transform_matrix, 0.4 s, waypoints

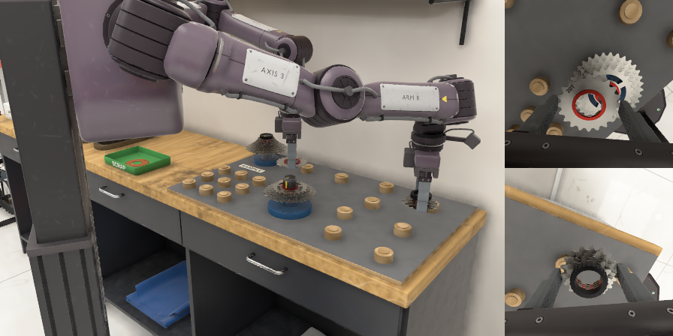R 643 -116 912, 0 0 -100, -55 -84 0, 73. L 459 188 927, 1 0 -100, -40 -92 -1, 81. Base. Camera 7 -915 1355, 27 89 -36, 95 -30 -2
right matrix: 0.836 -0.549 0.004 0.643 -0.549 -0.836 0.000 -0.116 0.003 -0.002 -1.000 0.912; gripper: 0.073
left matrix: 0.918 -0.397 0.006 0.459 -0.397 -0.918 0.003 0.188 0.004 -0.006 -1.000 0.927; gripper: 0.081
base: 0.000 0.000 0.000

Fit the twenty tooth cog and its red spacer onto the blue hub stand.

right matrix: 0.836 -0.549 0.005 0.643 -0.549 -0.836 0.000 -0.116 0.005 -0.003 -1.000 0.913; gripper: 0.063
left matrix: 0.948 -0.319 0.001 0.440 -0.319 -0.948 -0.004 0.157 0.002 0.004 -1.000 0.912; gripper: 0.071
